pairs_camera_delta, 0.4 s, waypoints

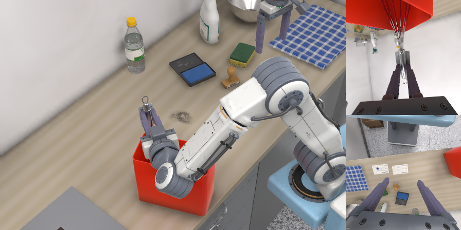R 270 -202 1404, 3 68 73, -79 46 -40, 80. L -60 0 1265, -26 -56 78, -96 26 -14, 15. Camera 1215, -3 -68 -73

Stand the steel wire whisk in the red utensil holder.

R: position x=+0 y=+0 z=+0 | L: position x=+3 y=+46 z=+50 rotation rx=-0.8 ry=+0.3 rz=-0.3 grip=-15
